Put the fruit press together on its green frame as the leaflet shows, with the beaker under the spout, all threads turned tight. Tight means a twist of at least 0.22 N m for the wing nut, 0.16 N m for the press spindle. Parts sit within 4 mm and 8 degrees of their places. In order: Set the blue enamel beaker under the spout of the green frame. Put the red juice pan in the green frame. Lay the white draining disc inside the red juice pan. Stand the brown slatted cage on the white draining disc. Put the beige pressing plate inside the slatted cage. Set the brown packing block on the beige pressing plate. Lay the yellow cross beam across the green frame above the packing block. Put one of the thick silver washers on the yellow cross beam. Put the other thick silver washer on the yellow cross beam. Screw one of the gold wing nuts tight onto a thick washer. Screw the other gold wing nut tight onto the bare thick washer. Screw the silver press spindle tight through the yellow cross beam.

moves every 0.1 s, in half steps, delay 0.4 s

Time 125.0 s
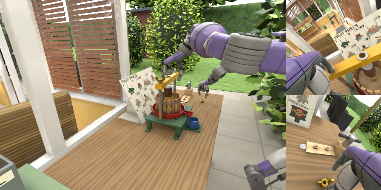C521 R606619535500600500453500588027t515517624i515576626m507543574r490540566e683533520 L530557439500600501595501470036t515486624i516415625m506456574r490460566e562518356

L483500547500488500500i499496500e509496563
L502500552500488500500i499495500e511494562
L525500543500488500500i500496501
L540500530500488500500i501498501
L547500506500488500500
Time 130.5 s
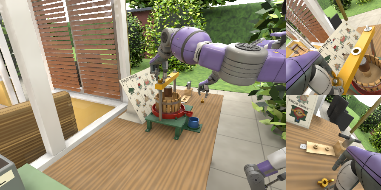C521 R606619535500600500453500588027t515517624i515576626m507543574r490540566e684534520 L516557442501600501551500414017t522475624i514430625m507456574r490460566e562525356

R502538501 L504486501500468500500t495504501
R502532501 L504468501500480500500t496503500
R500526500 L501454496
R502514501 L501452481t499500500
L499464461500498500500
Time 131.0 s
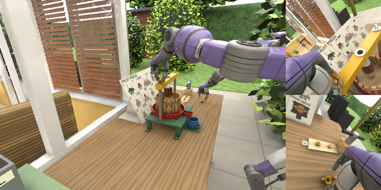C521 R606625535500600500452500588027t515517624i515576626m507543574r490540566e681534521 L516557442500600500565500424015t518473624i514431625m507456573r490460565e562522356

L497486433500496500500
L497504409500492500500t501500500
Ri500500499 L498516395498490499500e506512402
L498520395498490499500e514510405
L498522395501490498500e519514407
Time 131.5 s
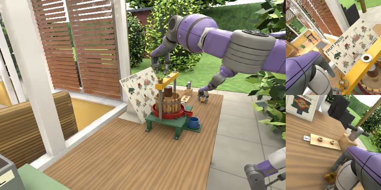C521 R607631535499600500452500588027t515517624i515576626m507543574r490540566e677535522 L517547438500600500572500430018t514476624i515431625m507456574r490460566e563517354

L499524393501490498500e525514409
L499524393498488499500
Ri500500501 L498522395498488499500
L496522394500488500500
L496522394500490500500
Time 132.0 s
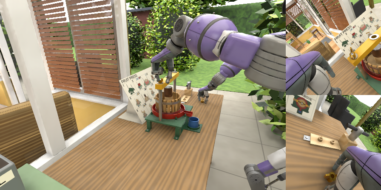C521 R607631535500600500453500588027t515517624i515576625m507543574r490540566e677535521 L516551411500600501578501437017t515476624i515431625m507456574r490460566e566520328

L499522393499490497500
L498522395499488497500e551508436
L499524393500488500500e554506441
L498524395500490500500
L499526393498490499500
